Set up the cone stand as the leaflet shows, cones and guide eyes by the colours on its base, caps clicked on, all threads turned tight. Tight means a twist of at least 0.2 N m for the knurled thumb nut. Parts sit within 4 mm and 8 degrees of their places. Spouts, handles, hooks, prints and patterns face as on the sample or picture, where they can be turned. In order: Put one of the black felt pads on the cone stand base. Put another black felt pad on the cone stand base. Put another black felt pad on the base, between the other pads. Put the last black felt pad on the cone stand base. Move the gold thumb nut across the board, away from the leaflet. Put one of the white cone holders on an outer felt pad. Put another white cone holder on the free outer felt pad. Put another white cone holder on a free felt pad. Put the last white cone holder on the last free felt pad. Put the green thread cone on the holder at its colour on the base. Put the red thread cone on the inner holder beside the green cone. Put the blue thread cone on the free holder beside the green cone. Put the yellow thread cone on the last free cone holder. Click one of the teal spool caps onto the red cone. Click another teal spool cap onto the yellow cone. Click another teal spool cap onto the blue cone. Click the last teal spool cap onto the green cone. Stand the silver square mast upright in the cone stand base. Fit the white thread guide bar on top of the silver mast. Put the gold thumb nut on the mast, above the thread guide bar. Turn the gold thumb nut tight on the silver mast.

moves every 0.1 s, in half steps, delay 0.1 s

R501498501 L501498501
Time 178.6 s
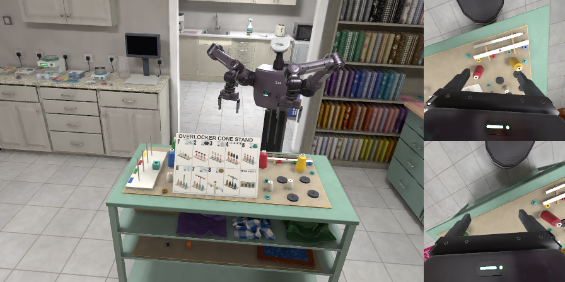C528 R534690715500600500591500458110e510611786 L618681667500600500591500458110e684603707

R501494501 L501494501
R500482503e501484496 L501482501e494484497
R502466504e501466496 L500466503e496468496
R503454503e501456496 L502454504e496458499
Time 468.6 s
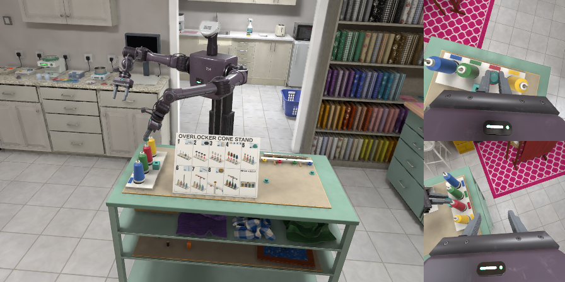C528 R369668689482582446405500531061e382624799 L413708644450587495489500599017e521633663

L507498498
L507498498
hold
hold
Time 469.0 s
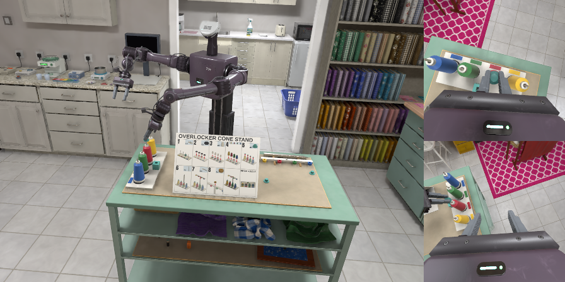C528 R369668689482582446405500531061e382624799 L414708643450587495489500599017e521633663

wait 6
L503502503
L503506503
L502508504
L503510503
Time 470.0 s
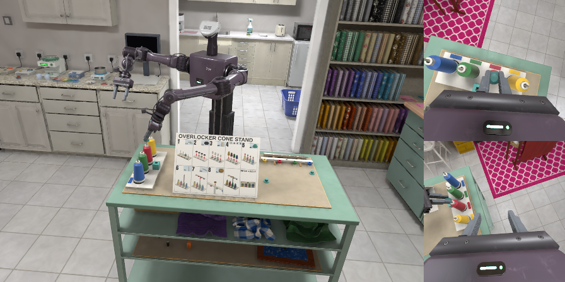C528 R369668689482582446405500531061e382624799 L414710644450587495489500599017e521634663

L504510501
L504510501
L504510501
L504510501
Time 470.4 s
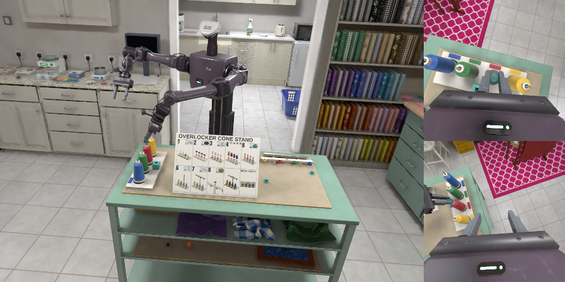C528 R369668689482582446405500531061e382624799 L414712644450587495489500599017e521635663

L504508501
L504508501
L504510501
L504512501
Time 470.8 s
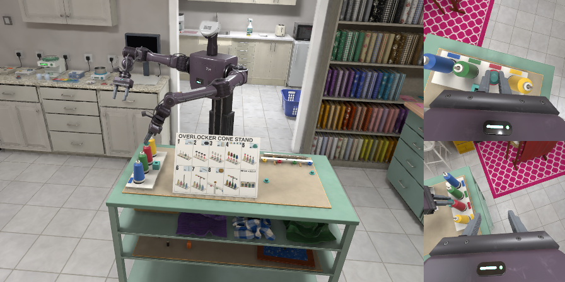C528 R369668689482582446405500531061e382624799 L414713643450586495489500599017e521636663

L504518501
L504522501500500497500
L504526501
L504530501
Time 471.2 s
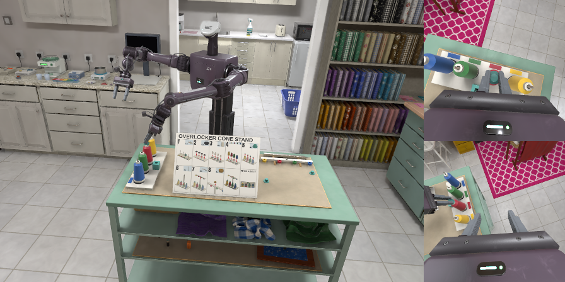C528 R369668689482582446405500531061e382624799 L414714643450586494489500599017e520636663

L504536501
L504540501
L504546501
L504550501
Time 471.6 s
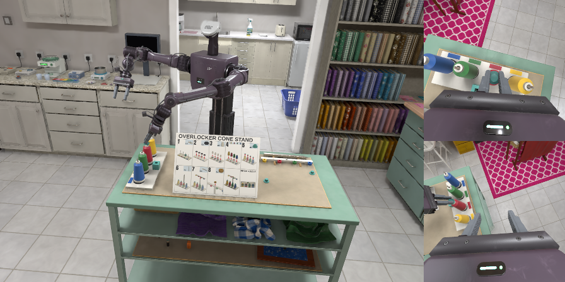C528 R369667689482582445405500531061e382624799 L414714643449586494489500599017e520637663

L498502496500500500500
hold
hold
hold
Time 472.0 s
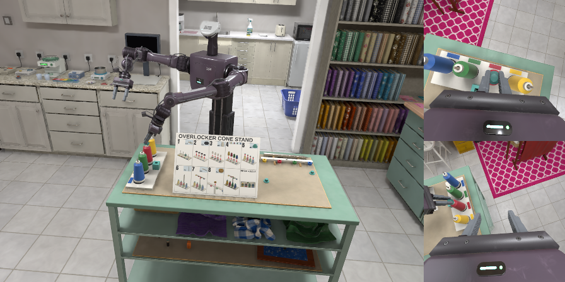C528 R369668689482582446405500531061e382624799 L414714643450586495489500599017e520636663

hold
hold
L503500500500500500500
hold
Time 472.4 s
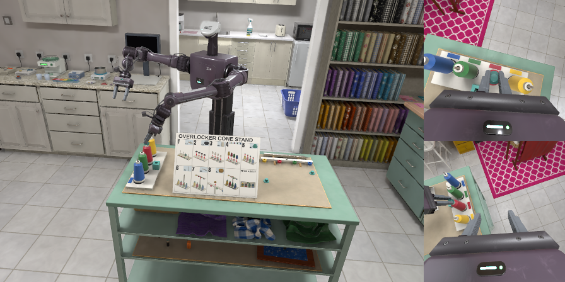C528 R369668689482582446405500531061e382624799 L414714643450586495489500599017e520636663

hold
hold
L504498501
hold
hold
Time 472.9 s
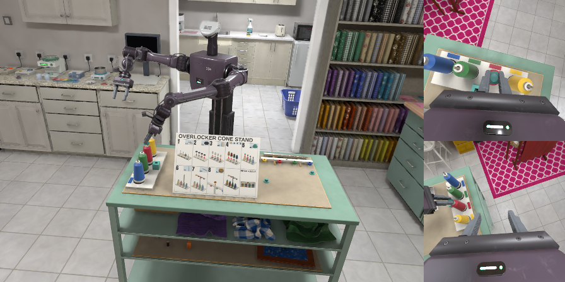C528 R369668689482582446405500531061e382624799 L414714643449586495489500599017e521636663

hold
L504498501500500500512
hold
hold
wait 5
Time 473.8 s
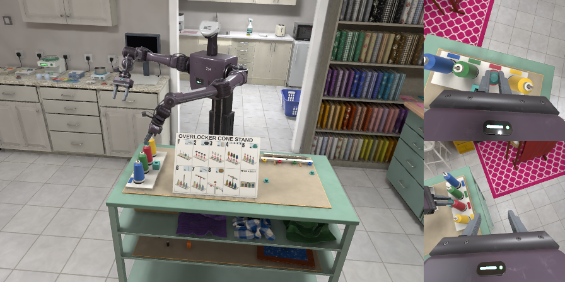C528 R369668689482582446405500531061e382624799 L414714643450586495489500599022e521636663

R504500501500500500472
R511506500500498500500 L500490500
R524514495 L499476499499500501500
R545528490501494501500 L504450496499498501500
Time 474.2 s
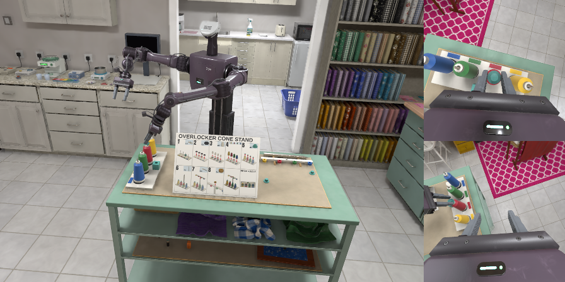C528 R371670688483582446405500530061e382625799 L413711643449586495489500599029e521635663

R570542484503490500500 L518424492499496501500
R587552481503488500500 L542418485500492503500
R590558481503488500500 L569434471500484503500
R591558479501488499500 L584446464499480501500
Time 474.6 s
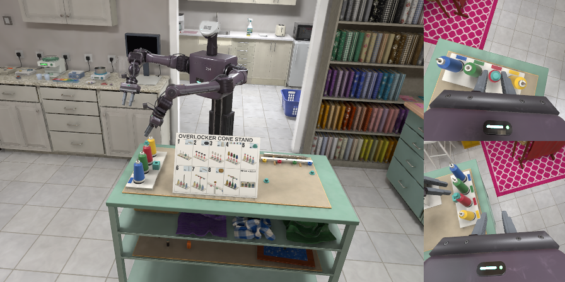C528 R385679685487583446403499523033e382627794 L419697640448585491484500599029e531628660

R591558479501488499500 L588452462499480501500
R589558479503488500500e502510452 L588452462500480503500
R587558481501488501500e504508446 L590452461500480503500
R589558482501488501500 L591454462499480501500
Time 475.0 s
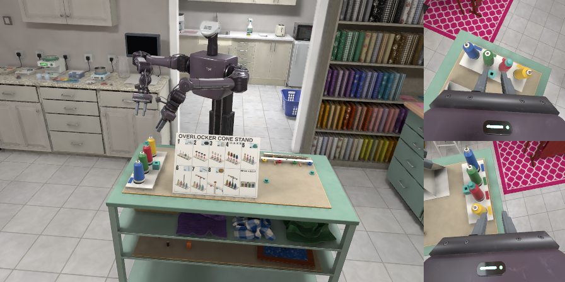C528 R404693680492584447401499514033e382630785 L439687632449584482469501595029e550624658

R589558482503488500500 L592458461499478501500
R587558481501486499500 L592464461500478503500e570488508
R587558481501486499500 L594468459500478503500
R587558481503488500500 L594470459499478501500
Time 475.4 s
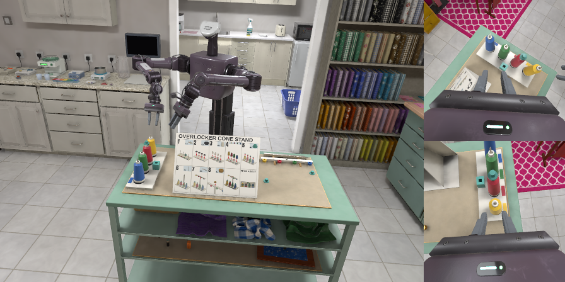C528 R424706676497585447400499505033e385635772 L459678623451583474453500589029e567622660

R586560482503488500500 L595470461499478501500
R583562482501488499500 L594470459499478501500
R577568485501490499500 L590470461499480501500
R570572487500490500500 L573476470499484501500
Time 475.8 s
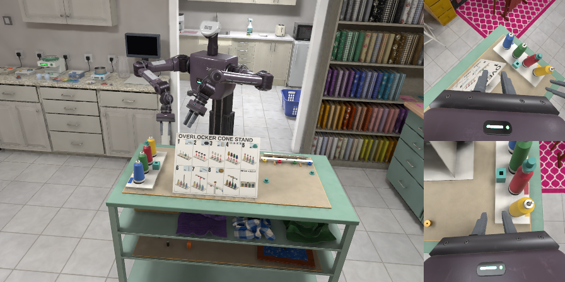C528 R443720672502586449400500495033e391643757 L480671613455582465439500579029e582623665

R563574488500490500500 L549484483500488500500
R549562492501492499500 L524490492500492500500
R532542495 L507494498
R516522498500498500500 L500498503
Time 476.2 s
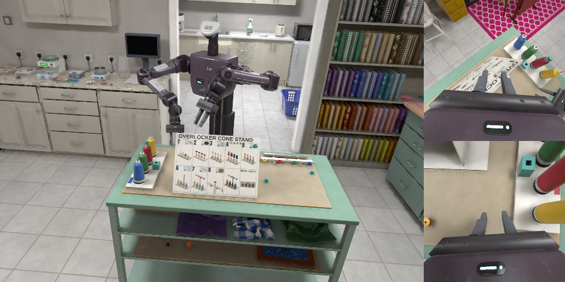C528 R456735669505587451401500489033e398651750 L490669609457582461433500574029e586624667

hold
hold
hold
R500498503
hold
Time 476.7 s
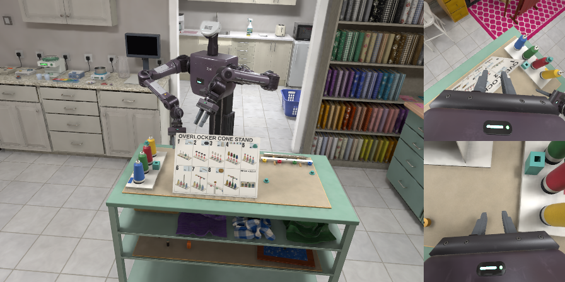C528 R457737668506587451401500489033e398651749 L490669609457582461433500574029e586624667

L496498504
L494498506
hold
hold
hold
